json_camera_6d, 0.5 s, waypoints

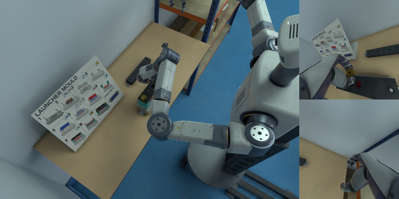R 157 -529 1157, 0 51 86, -69 -62 37, 67, tips 15 6 124, 24 88 125, 7 88 125, -10 40 66, -21 39 60. L -13 -104 1081, 1 51 86, 100 2 -3, 22, tips 15 -29 124, 24 -66 125, 6 -65 125, -10 -42 56, -22 -41 51. Base. Camera 1045, 0 -51 -86
{"right": {"position": [0.157, -0.529, 1.157], "rotation": [-0.726, 0.592, -0.350, -0.688, -0.622, 0.374], "gripper": 0.067, "thumb": [0.015, 0.006, 0.124], "index": [0.024, 0.088, 0.125], "middle": [0.007, 0.088, 0.125], "ring": [-0.010, 0.040, 0.066], "little": [-0.021, 0.039, 0.060]}, "left": {"position": [-0.013, -0.104, 1.081], "rotation": [0.033, -0.858, 0.513, 0.999, 0.024, -0.025], "gripper": 0.022, "thumb": [0.015, -0.029, 0.124], "index": [0.024, -0.066, 0.125], "middle": [0.006, -0.065, 0.125], "ring": [-0.010, -0.042, 0.056], "little": [-0.022, -0.041, 0.051]}, "base": [0.000, 0.000, 0.000]}

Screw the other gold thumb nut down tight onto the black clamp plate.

{"right": {"position": [0.158, -0.528, 1.157], "rotation": [-0.726, 0.592, -0.351, -0.688, -0.622, 0.374], "gripper": 0.067, "thumb": [0.015, 0.006, 0.124], "index": [0.024, 0.088, 0.125], "middle": [0.006, 0.088, 0.125], "ring": [-0.010, 0.040, 0.066], "little": [-0.021, 0.039, 0.060]}, "left": {"position": [0.063, -0.168, 1.106], "rotation": [-0.209, -0.839, 0.503, 0.978, -0.182, 0.102], "gripper": 0.007, "thumb": [0.016, -0.040, 0.121], "index": [0.023, -0.058, 0.123], "middle": [0.006, -0.060, 0.123], "ring": [-0.010, -0.042, 0.057], "little": [-0.021, -0.041, 0.052]}, "base": [0.000, 0.000, 0.000]}
